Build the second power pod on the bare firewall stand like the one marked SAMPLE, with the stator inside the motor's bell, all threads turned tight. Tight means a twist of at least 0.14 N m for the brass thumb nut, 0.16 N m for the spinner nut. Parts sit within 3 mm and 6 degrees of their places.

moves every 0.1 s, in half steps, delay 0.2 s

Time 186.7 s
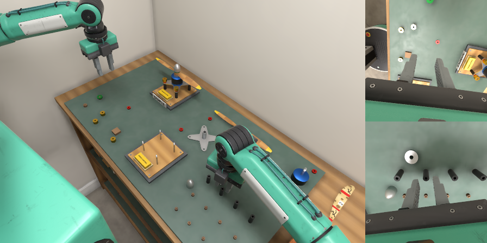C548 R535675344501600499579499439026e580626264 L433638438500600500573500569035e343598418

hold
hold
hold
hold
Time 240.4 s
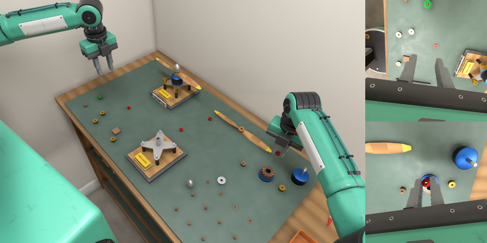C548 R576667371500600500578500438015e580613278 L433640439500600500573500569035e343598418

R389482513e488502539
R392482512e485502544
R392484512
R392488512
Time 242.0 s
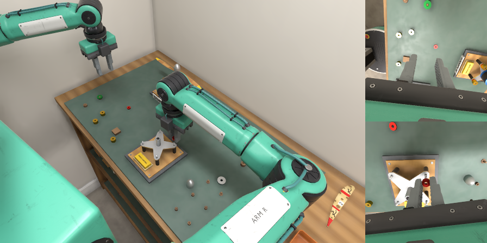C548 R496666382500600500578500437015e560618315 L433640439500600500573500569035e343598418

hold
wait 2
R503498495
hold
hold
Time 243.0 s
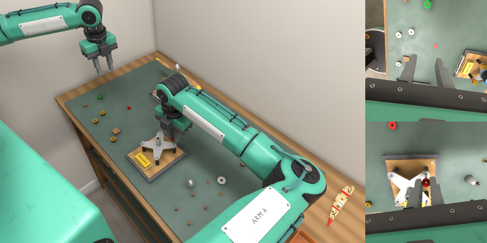C548 R497666382500600500578500437015e560618315 L433640439500600500573500569035e343598418

R500518496
R500514496
R499512497
R501506498
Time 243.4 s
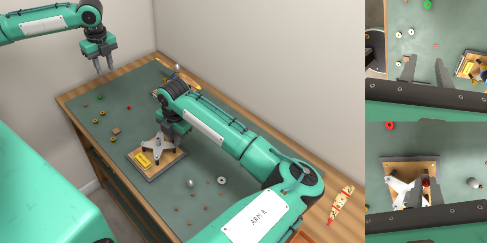C548 R497670382500600500578500437015e560621314 L433640439500600500573500569035e343598418

hold
hold
hold
R501504498
R502508496
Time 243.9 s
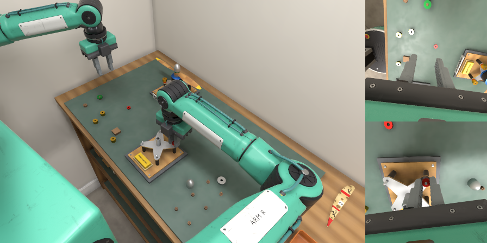C548 R497671382500600500578500437015e560621314 L433640439500600500573500569035e343598418

R502510496
R502508496500500500510
hold
R499506497
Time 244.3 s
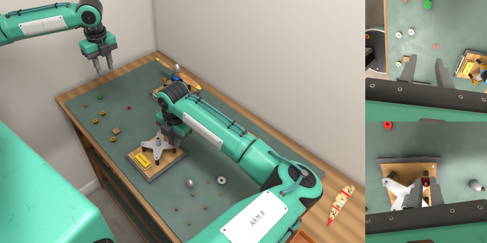C548 R497673382500600500578500437023e560622314 L432640439500600500573500569035e343598418

hold
hold
hold
hold
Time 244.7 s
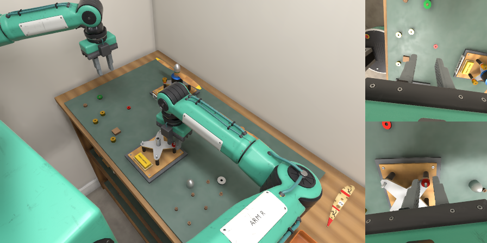C548 R497674382500600500578500437025e560622314 L433640439500600500573500569035e343598418

R502476496 L508518497500498500494
R504448495 L516542499500494500500
R521424488 L524568501500492500500
R542414478 L530584501500490500500
R566418465e543452457 L536594500500488500500
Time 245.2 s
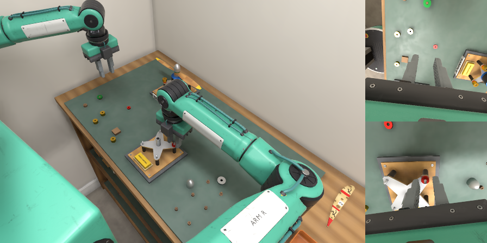C548 R498667382500600500578500437025e561618313 L435646439500600500571500571029e345601419

R581428457 L536596500500488500500
R592440453 L533596501500488500500
R595448451 L530592501503490499500
R598456450 L524574501503492499500e530526506
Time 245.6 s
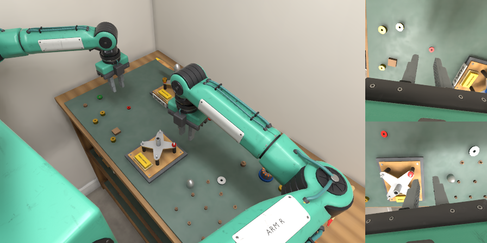C548 R512651375500600500578500437025e571610302 L442666440500600499565501576029e352609421

R601462447 L514550498500494500500
R601468447 L507522499
R601474447
R601478447
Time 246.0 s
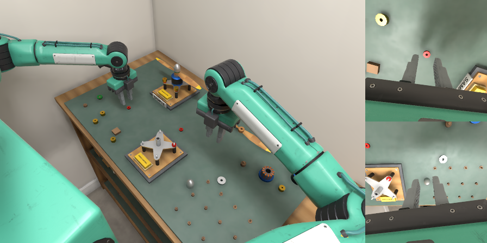C548 R532643365500600500578500437025e579606284 L446680441500600499560501580029e356613422

R598486450e520488418
R577496462
R551504474
R524506487
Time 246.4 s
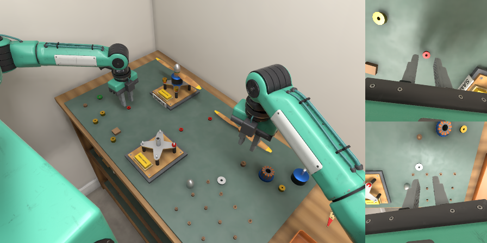C548 R553639354500600500578500437025e584603268 L446680441500600500560500580029e356612422

hold
hold
hold
hold
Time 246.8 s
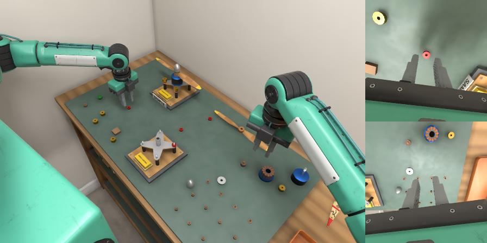C548 R558640352500600500578500437025e584604265 L446680441500600499560500580029e356612422

hold
hold
R496498498
hold
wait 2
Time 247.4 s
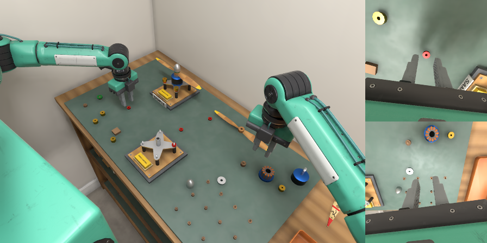C548 R557640352500600500578500437025e584604266 L446680441500600499561500580029e356612422

L499512497
L499526497
L501532498
L501530498
L499522497
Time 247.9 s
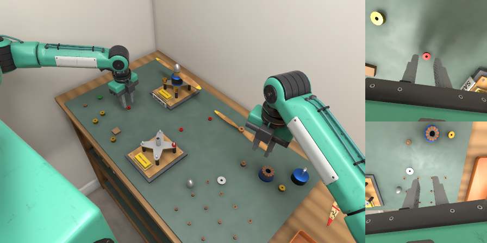C548 R557640352500600500578500437025e584604266 L446683441500600499560500580029e357614422

L499512497
hold
L498500499
L498498499500500500471
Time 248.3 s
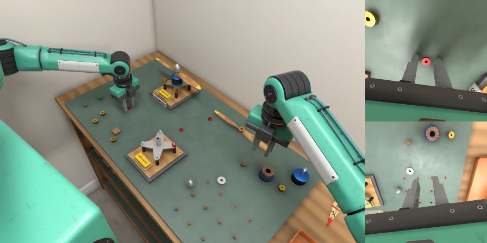C548 R557640352500600500578500437025e584604266 L447688440500600499561500580029e357616422

hold
hold
hold
hold
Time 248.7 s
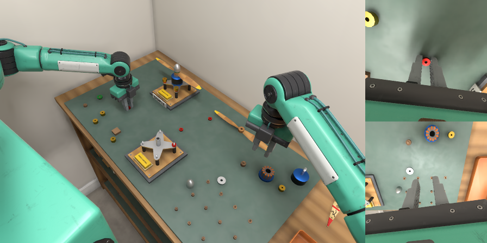C548 R557640352500600500578500437025e584604266 L446688441500600499561500580014e357616422

hold
L503486495
L509472486
L524460469
L537454451
L552450434
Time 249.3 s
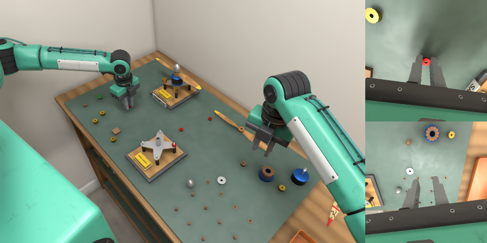C548 R557640352500600500578500437025e584604266 L449683438500600499560500580014e358615422

L562450423e555492516
L567454417e564494515
L568458415e573494514
L566462414500500500500
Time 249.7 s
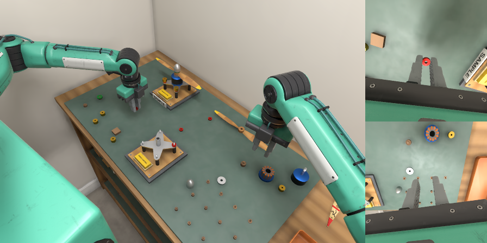C548 R557640352500600500578500437025e584604266 L461674423500600500560500580014e368613425

L566464414
L568468415
L567476417
L549488435
